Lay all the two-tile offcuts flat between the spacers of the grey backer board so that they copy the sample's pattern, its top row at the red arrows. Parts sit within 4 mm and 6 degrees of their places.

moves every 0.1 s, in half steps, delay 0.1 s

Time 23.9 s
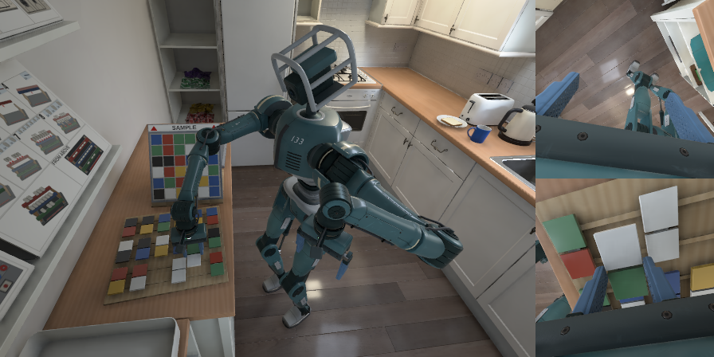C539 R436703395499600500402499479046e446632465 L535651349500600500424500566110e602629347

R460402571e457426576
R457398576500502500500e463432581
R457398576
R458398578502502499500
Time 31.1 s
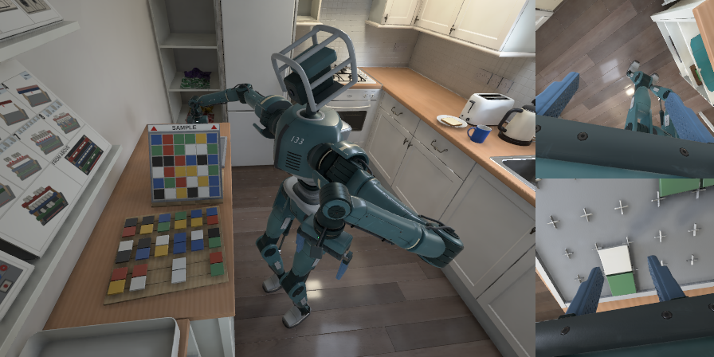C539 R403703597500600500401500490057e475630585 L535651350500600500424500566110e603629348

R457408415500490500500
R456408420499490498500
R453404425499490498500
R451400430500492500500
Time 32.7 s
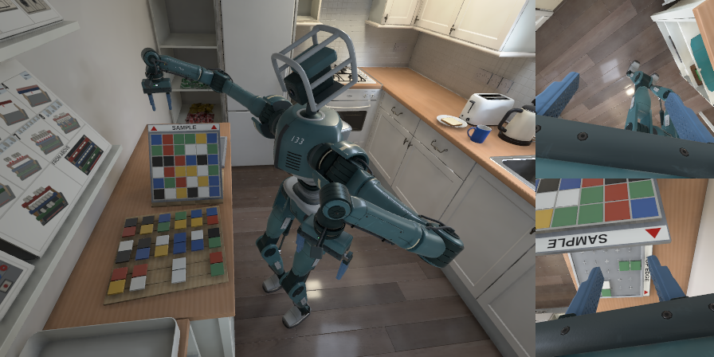C539 R386630525500600501403500476057e445607557 L535651350500600500424500566110e603629348

R535510370497506499500
R536512369
R535514370498504501500
R535516372
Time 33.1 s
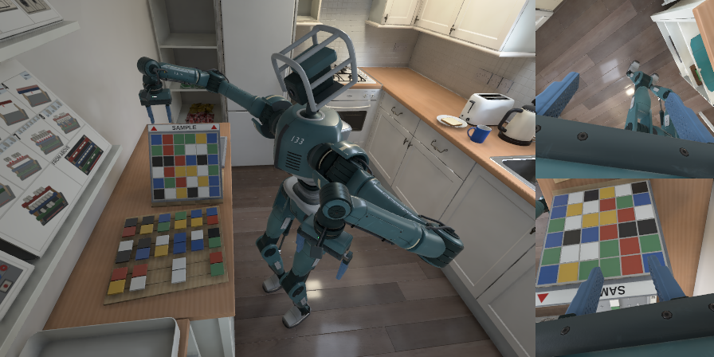C539 R393631497500600500402500480057e440604548 L535651350500600500424500566110e603629348

R536518373497504499500
R536522373e480484424
R538528375500504500500
R539534379
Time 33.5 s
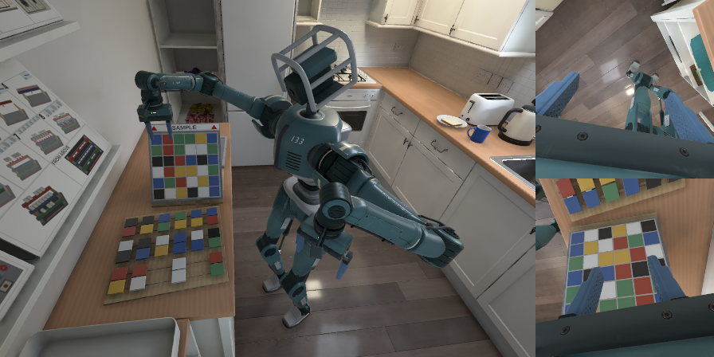C539 R401635470500600500402500483057e435602533 L535651350500600500424500566110e603629348

R537548384
R534562389497500499500
R531578398
R528588407
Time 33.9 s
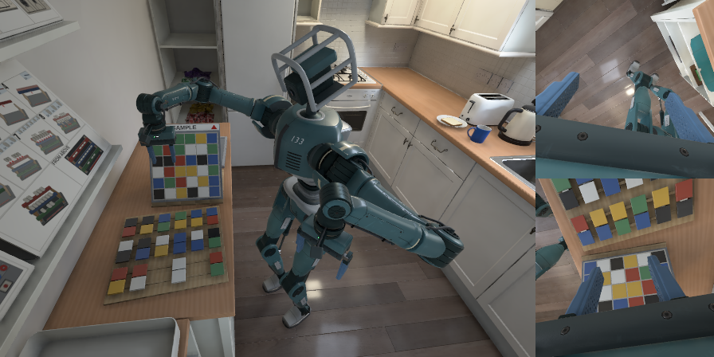C539 R409645445500600501401500484057e432603514 L535651350500600500424500566110e603629348

R520598418498498501500
R516606426
R507616437498498501500
R497622451498496501500
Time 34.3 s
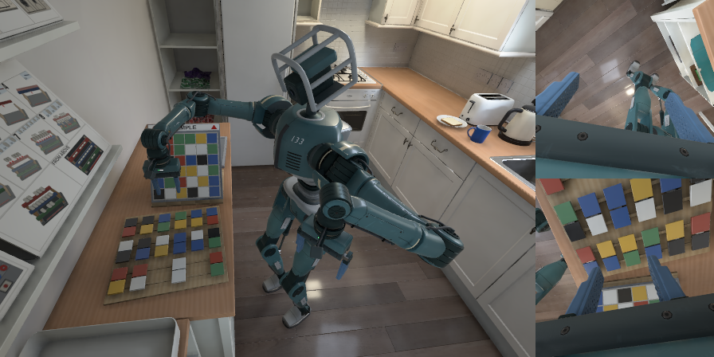C539 R414666426500600500401500483057e431612499 L535651350500600500424500566110e603629348

R476624472500496500500
R458620492500496500500
R447602517499496503500
R447582538499496503500
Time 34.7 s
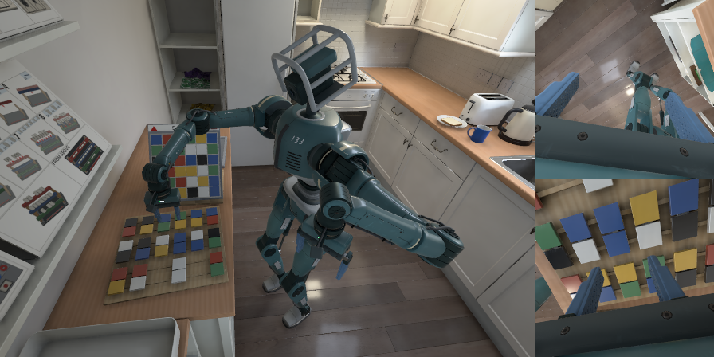C539 R410691419501600501402501481057e433626489 L535651349500600500424500566110e603629348

R453558544
R464542539500498500500
R475530527
R485518517
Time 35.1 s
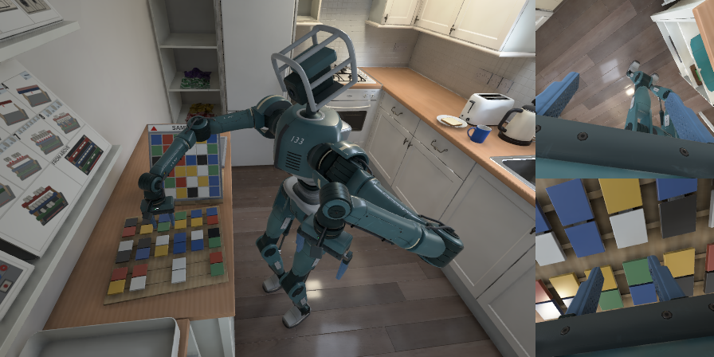C539 R400705426500600500402500479057e432634492 L535651350500600500424500566110e603629348

R492508509
hold
hold
R500500500 B500501500
B502505500
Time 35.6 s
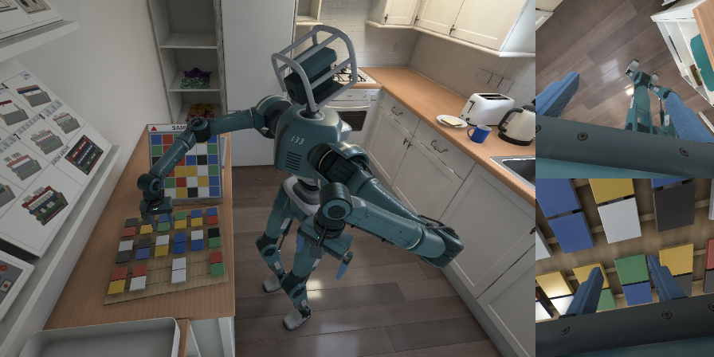C539 R398708428500600500402500479057e432635493 L535651350500600500424500566110e603629348

B505513500
B509521500
B511527500
B512529500
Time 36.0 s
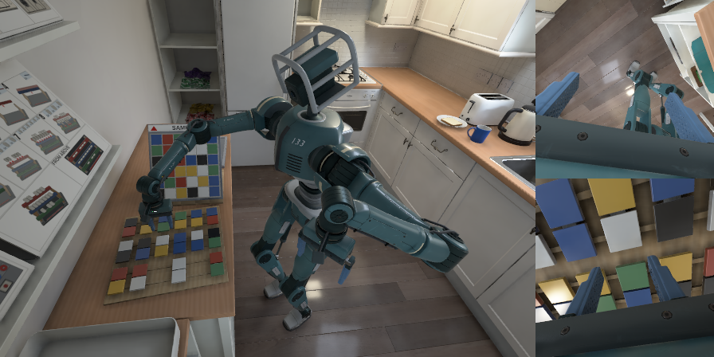C539 R399708423500600500402500479057e433635487 L536651345500600500424500566110e603629342

B511527499
B509522499
B506514500
hold
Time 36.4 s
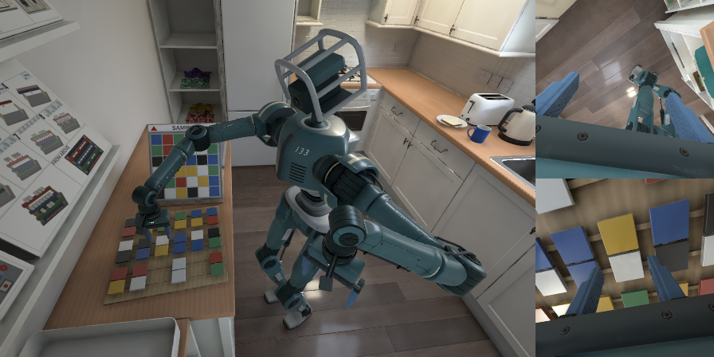C539 R400708411500600500402500479057e434635475 L537651332500600500425500566110e605629330

hold
hold
hold
hold
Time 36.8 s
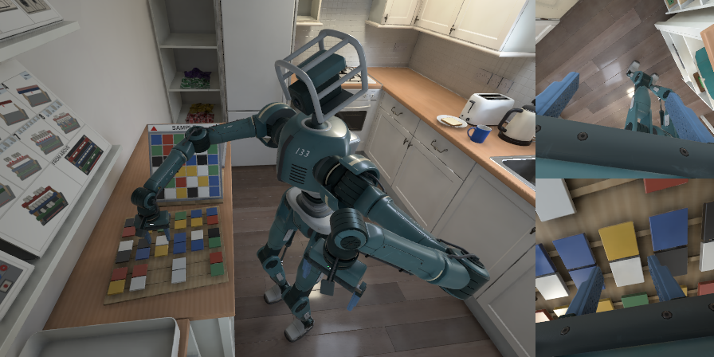C539 R400708410500600500402500479057e434635474 L537651331500600500425500566110e605629329

hold
hold
R501516502
R503532503
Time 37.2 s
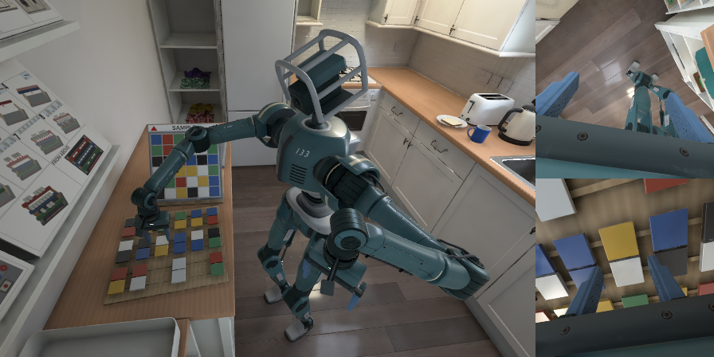C539 R400708410500600500402500479057e434635474 L537651331500600500425500566110e605629329

R503538503
R501532502
R500520500
R502512499
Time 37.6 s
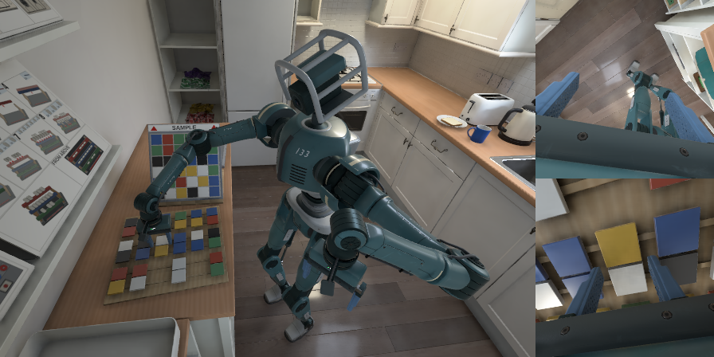C539 R401714410500600500402500479057e435639473 L537651331500600500425500566110e605629329

hold
hold
R499498498500500500481
hold
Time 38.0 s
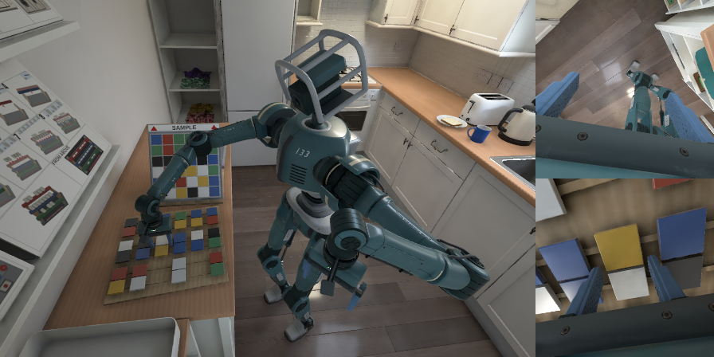C539 R401716410500600500402500479057e435640473 L537651331500600500425500566110e605629329

R500500500
hold
hold
hold
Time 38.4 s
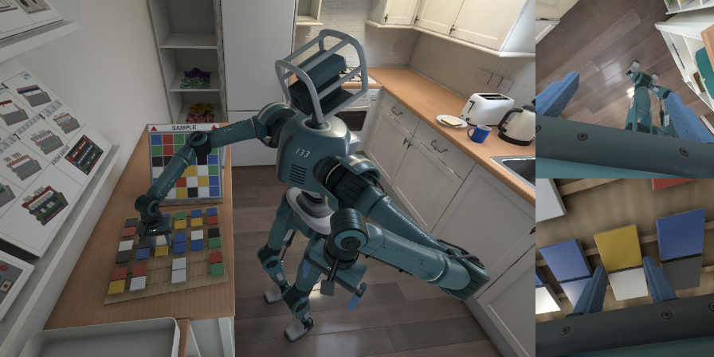C539 R401716410500600500402500479046e435640473 L537651331500600500425500566110e605629329

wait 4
R499502503
R499502504
hold
hold
hold
R500490500
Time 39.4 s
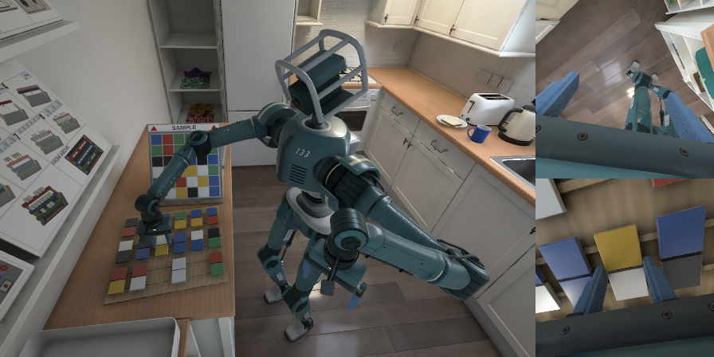C539 R401716410500600500402500479046e435639473 L537651331500600500425500566110e605629329

R503476501
R509458508498502501500
R520446517500506500500
R528428529500508500500
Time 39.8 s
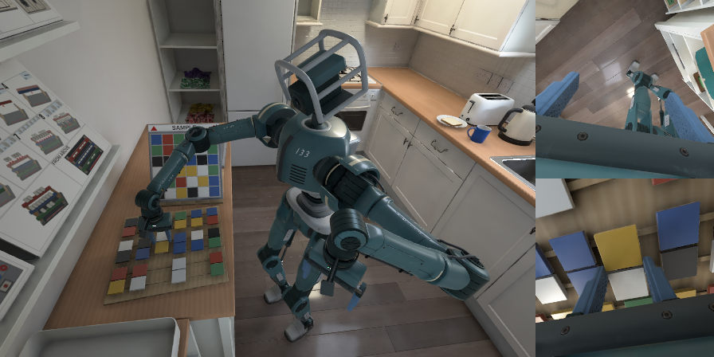C539 R402710412500600500402500480046e434637476 L537651330500600500425500566110e605629329

R535414537500510500500
R537398545500512500500
R536386547500512500500
R526380550501514497500
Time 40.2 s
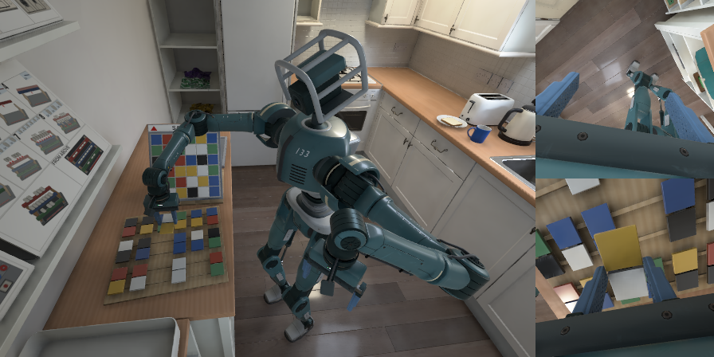C539 R410691420499600500401499488046e431626490 L537651331500600500425500566110e605629329

R515378554501514497500
R505378557502514499500e512444559
R499380563502514499500e515446556
R494384569501514497500e519452555
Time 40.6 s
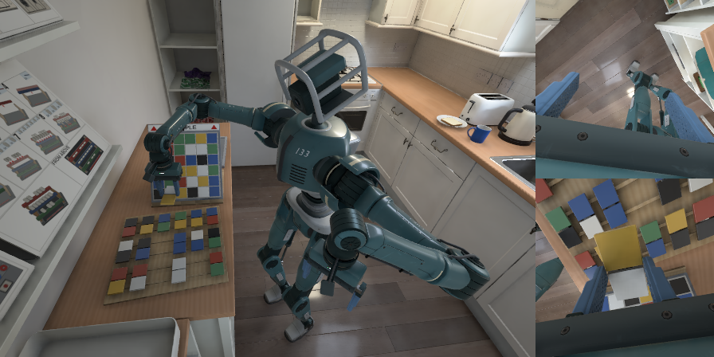C539 R413665432499600500400499498046e432614503 L537651331500600500425500566110e605629329

R489390577499514498500
R486404590500516500500
R484416603502516499500
R480434615502518499500
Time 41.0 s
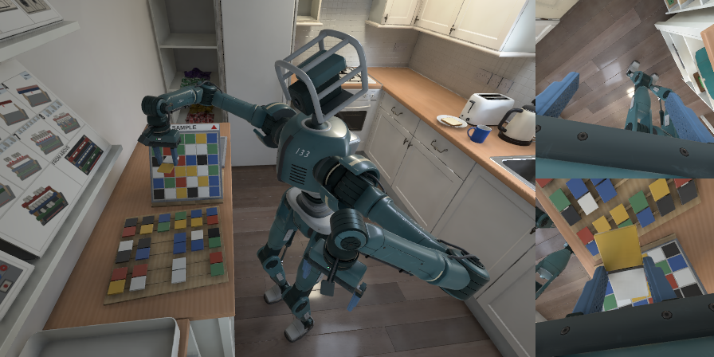C539 R411643450500600499400500509046e437606517 L537651331500600500425500566110e605629329

R476448623502520499500
R470462625502520499500
R466468626502520499500e534508563
R463476629502522499500e534508556
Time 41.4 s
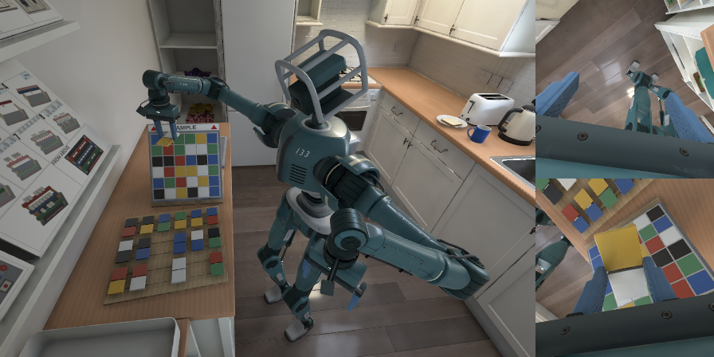C539 R406633476500600500403500523046e444606532 L537651331500600500425500566110e605629329

R460482628500522500500e531510547
R459488628500522500500e529504539
R459490628503522501500e529496533
R459494628503522501500e525496526
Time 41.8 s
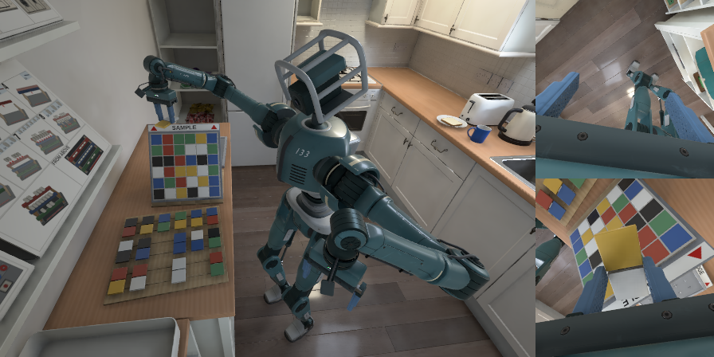C539 R397629503500600499408501539046e450608543 L537651331500600500425500566110e605629329

R459500628502524499500e517496515
R459508628502524499500
R458516626503524501500
R464532625503526501500
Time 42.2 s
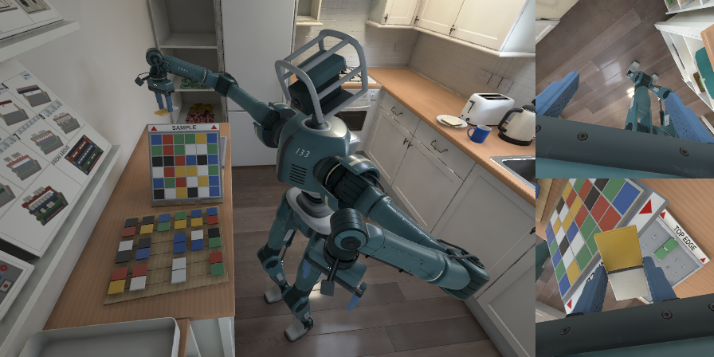C539 R388630530501600499416501554046e454607546 L537651331500600500425500566110e605629329

R471548620503530501500
R480568611503530501500
R493586599503530501500
R513598588503532501500
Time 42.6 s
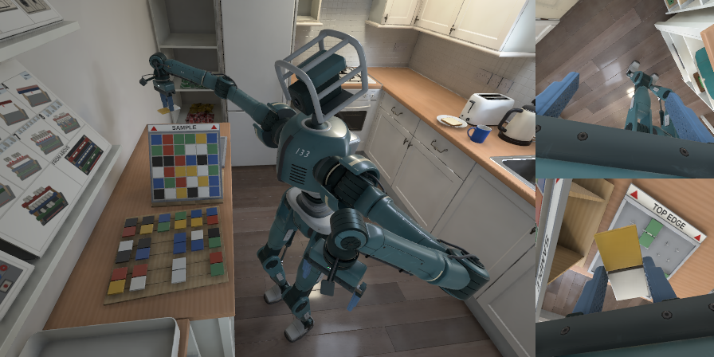C539 R383642555500600499429501571046e453610547 L537651331500600500425500566110e605629329

R530602581502532499500
R544600574500530500500
R555596569501530502500
R563594566501530502500
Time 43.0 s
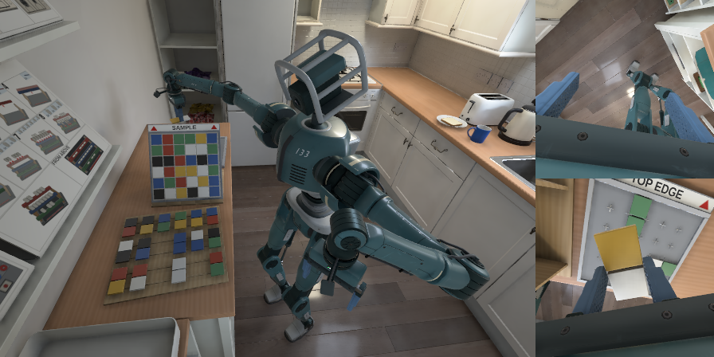C539 R390664571500600500448500585046e460620555 L537651331500600500425500566110e605629329

R566594563500528500500
R570594562500528500500e567552532
R572592561500528500500e567554525
R573590559500526500500e565546519
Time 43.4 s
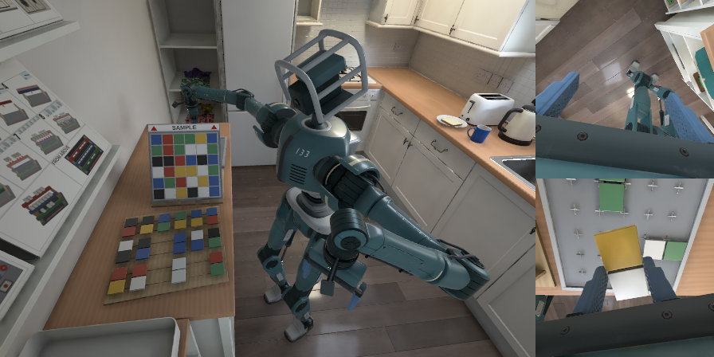C539 R404685585500600500468500595046e475631564 L537651331500600500425500566110e605629329

R573588559502524499500e557542514
R568580556502524499500e551532509
R559570547500520500500e539528504
R550556539500516500500e530522503
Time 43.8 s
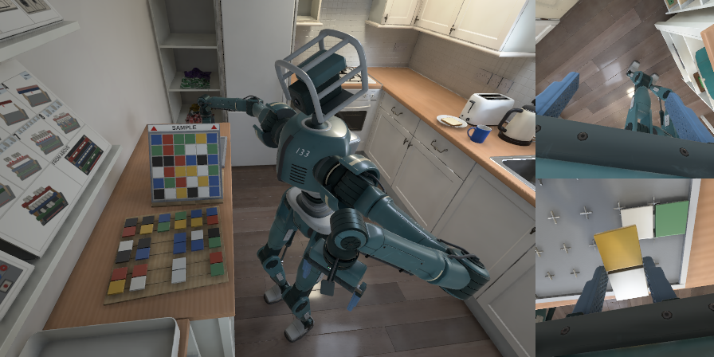C539 R419704597500600500485500599046e487641568 L537651331500600500425500566110e605629329

R536542528501512502500
R526530521500508500500
R516518512500506500500
R506508505
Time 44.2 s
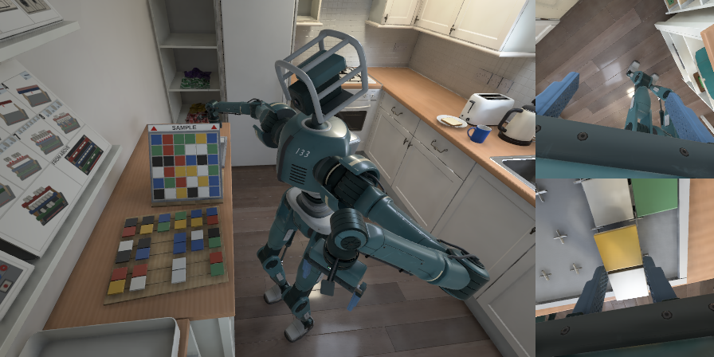C539 R426713603500600499493501600046e491644568 L537651331500600500425500566110e605629328

hold
R500498500
hold
R500502500
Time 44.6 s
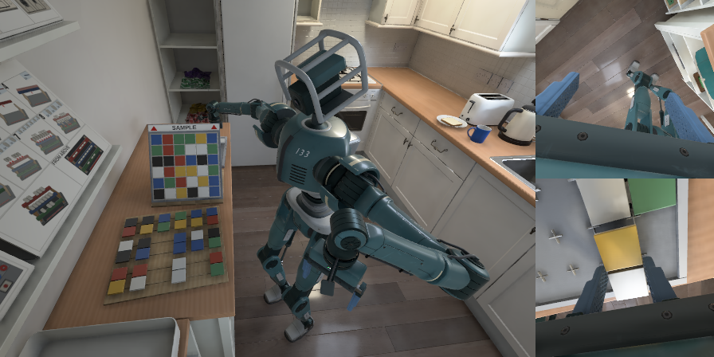C539 R426713603500600500494500600046e492645568 L537651331500600500425500566110e605629328

R499512498
R497520497
R497520497
R497514499
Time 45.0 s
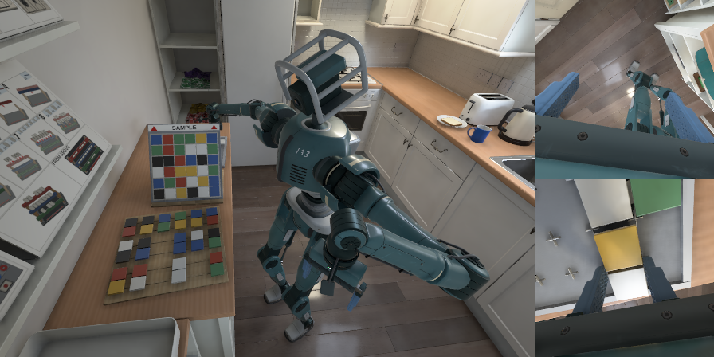C539 R426716602500600500494500600046e491645568 L537651331500600500425500566110e605629328

R500506500
R503504501502500499511
hold
R500500500500500500500
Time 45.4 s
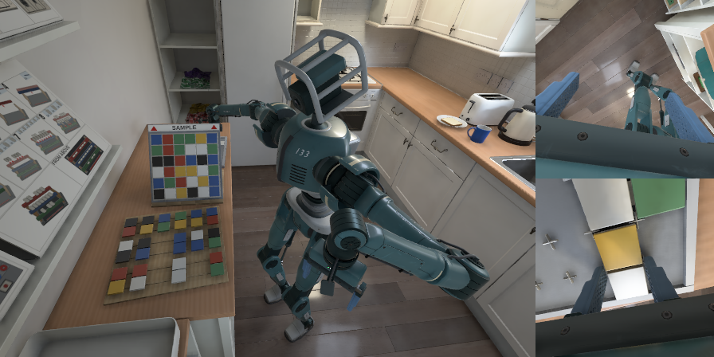C539 R426718602500600500494500600053e491645568 L537651331500600500425500566110e605629328

hold
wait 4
R499498498
hold
hold
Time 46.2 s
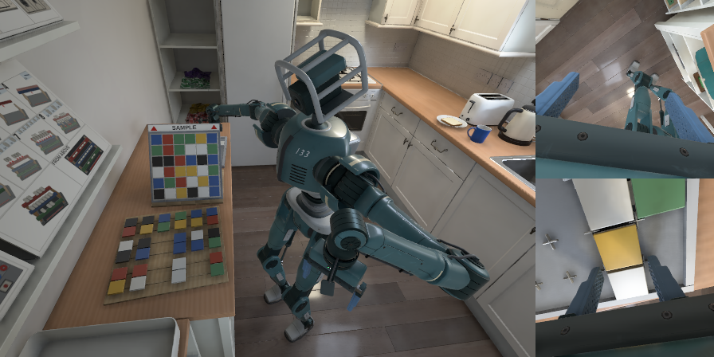C539 R426717602500600500494500600057e491645568 L537651331500600500425500566110e605629328

hold
R500488500
R497474499
R489466485
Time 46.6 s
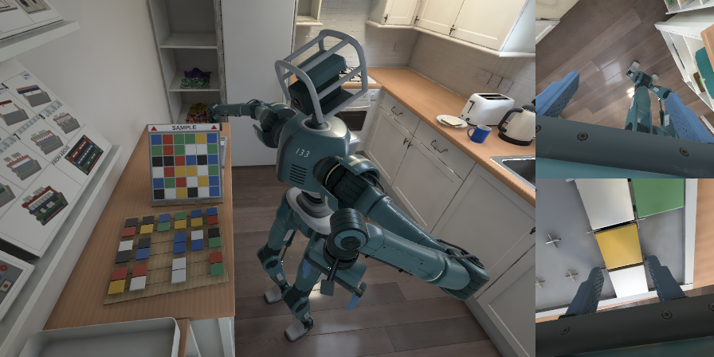C539 R426716602500600500494500600057e491645568 L537651331500600500425500566110e605629328

R476460470500502500500e498494501
R462448453e489492499
R450434440500504500500e480484498
R443422432500504500500e470476497
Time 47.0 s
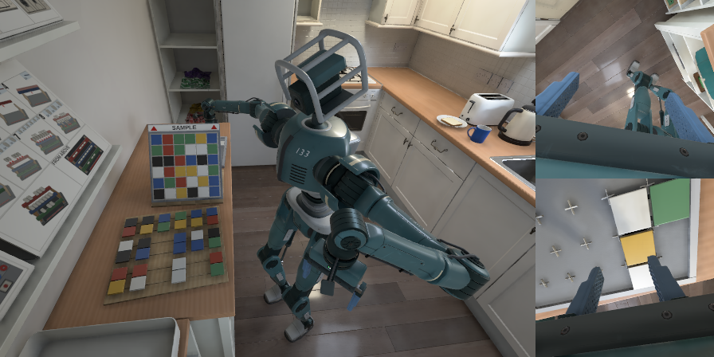C539 R420705594500600500495500600057e491643568 L537651331500600500425500566110e605629329

R441416424500506500500e463474495
R437414421500506500500e451470490
R434412422498506501500e441464485
R432410425498506501500
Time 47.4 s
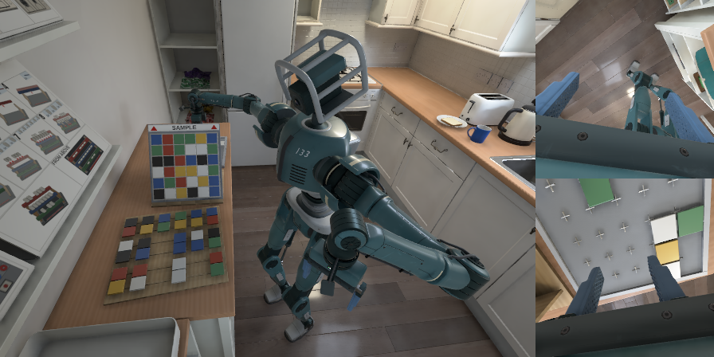C539 R407687579500600501499499600057e483638567 L537651331500600500425500566110e605629329

R432412425499506498500
R429412428499508498500
R427410435500510500500
R433402452500514500500
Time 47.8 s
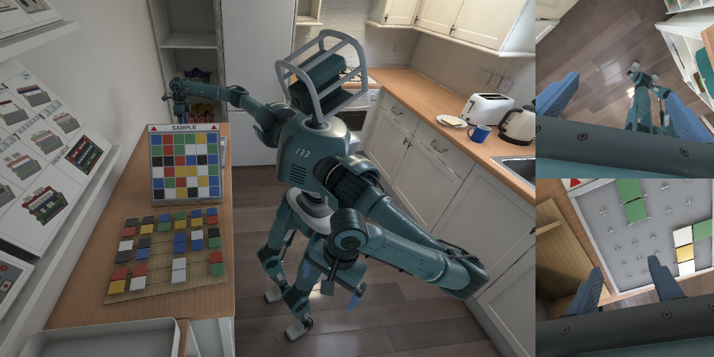C539 R392667563500600500505500600057e468626561 L537651331500600500425500566110e605629328

R442392464500518500500
R468384464500520500500e454434445
R490384455501520502500e475440462
R500408427501518502500
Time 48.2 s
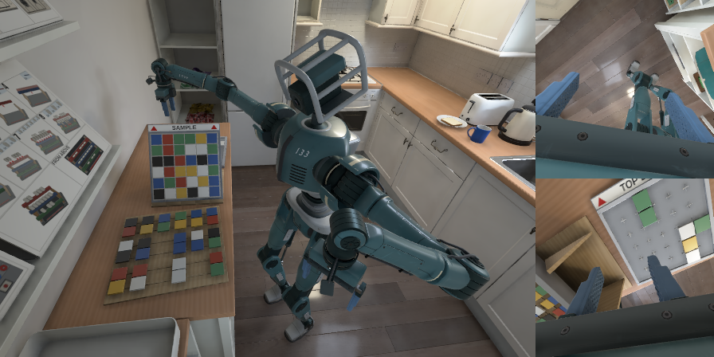C539 R383643554500600500519500598057e454612548 L537651331500600500425500566110e605629329

R499442396500514500500
R492474375500512500500
R486494370500514500500
R480502368500516500500
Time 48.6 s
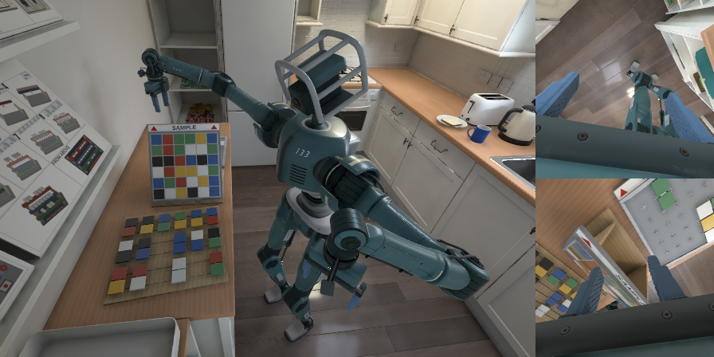C539 R382632532500600500530500596057e451606543 L537651331500600500425500566110e605629328

R472508370500520500500
R459520377499528498500
R448536388498536501500
R447560404498542501500
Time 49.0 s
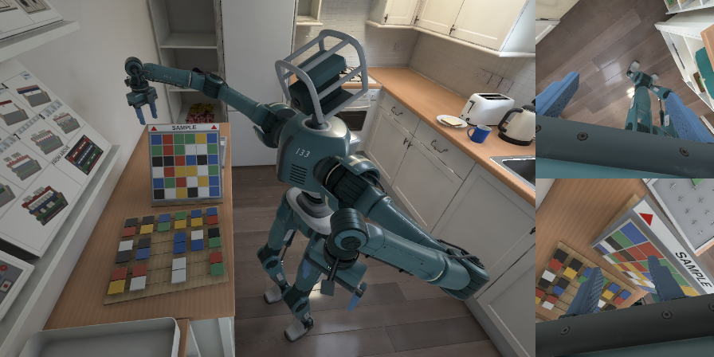C539 R375634504500600501547499588057e443603530 L537651331500600500425500566110e605629328

R453580416498544501500
R462596426501538502500
R471606429501532502500
R481612433501528502500
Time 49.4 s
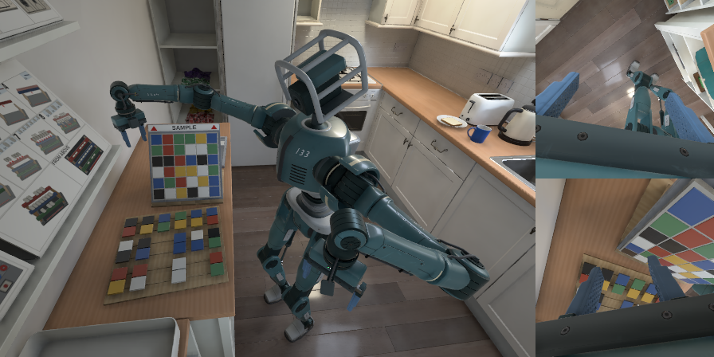C539 R366652486500600501571499571057e435608513 L537651331500600500425500566110e605629328

R486616435500524500500e486544454
R492618440498520501500
R498616440499516503500
R507614437501512502500
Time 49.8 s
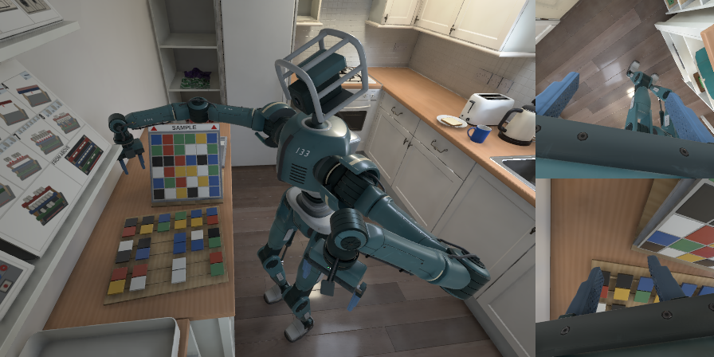C539 R363677472500600500582500557057e432618503 L537651330500600500424500566110e605628329

R518608429500510500500
R534598420500514500500
R544582415501522502500
R547562416501528502500
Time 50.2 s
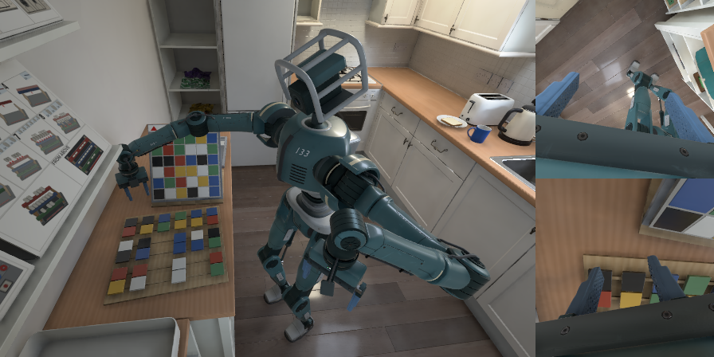C539 R368699456500600501587499549057e431629494 L537651331500600500425500566110e605628329

R542548422498532501500
R532534435498530501500
R524524449500524500500
R514514464500518500500
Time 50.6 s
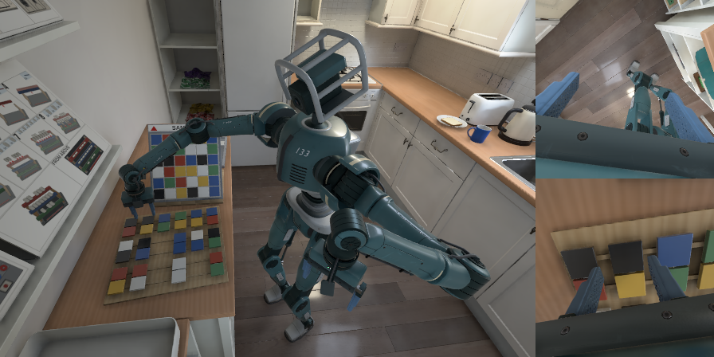C539 R376709440500600500596500528057e432633487 L537651331500600500425500566110e605628329

R510510478500512500500
R505504490
hold
hold
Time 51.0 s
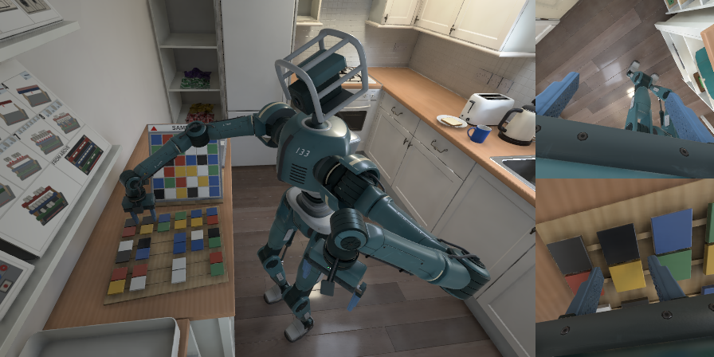C539 R378711436500600500598500521057e432635483 L537651331500600500425500566110e605628329

R497516499
R497530499
R499528498
R500514500
